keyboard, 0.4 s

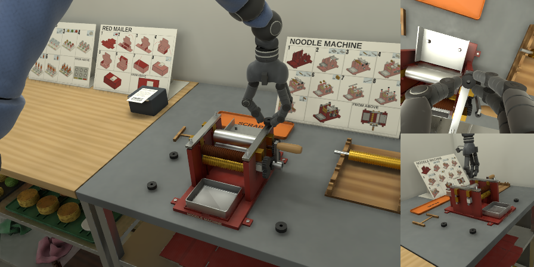R 131 574 991, -1 100 0, 96 1 -29, 19, tips 0 -22 176, 15 20 178, -15 20 178. Base. Camera 760, -6 52 85, 99 11 0

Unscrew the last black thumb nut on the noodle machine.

> d2 w1 e39 z14 thumb 0 -8 0 index 0 6 0 middle 0 7 0
